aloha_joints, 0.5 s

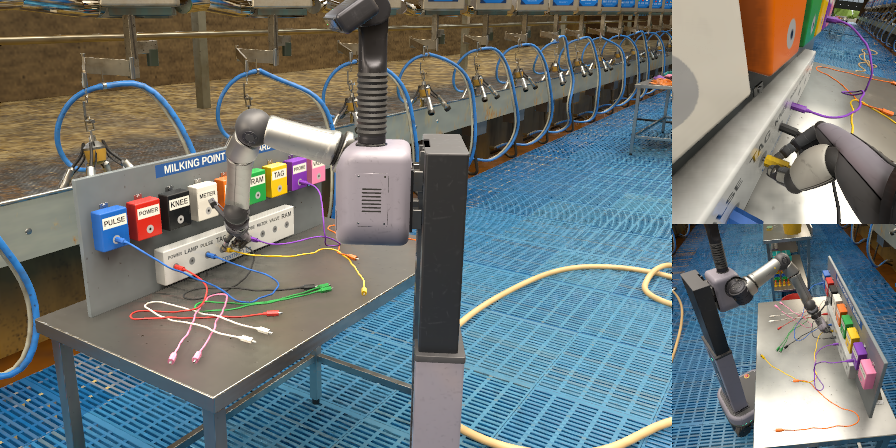R joints 112 -6 -26 101 93 14 42, 487 -389 876, 60 -18 -78, -52 -83 -21, 2, tips 12 29 104, 13 50 106, 6 38 52, -8 36 47. Torso joints 821. Base. Camera -14 1433 1530, 9 -95 -30, -100 -10 0
[1.957, -0.111, -0.448, 1.763, 1.623, 0.238, 0.736, 0.03, 0.012, 0.029, 0.104, 0.013, 0.050, 0.106, 0.006, 0.038, 0.052, -0.008, 0.036, 0.047, 0.821, 0.000, 0.000, 0.000]

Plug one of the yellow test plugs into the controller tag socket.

[1.961, -0.073, -0.422, 1.720, 1.678, 0.272, 0.646, 0.00, 0.017, 0.055, 0.091, 0.020, 0.018, 0.089, 0.006, 0.038, 0.053, -0.008, 0.035, 0.047, 0.821, 0.000, 0.000, 0.000]
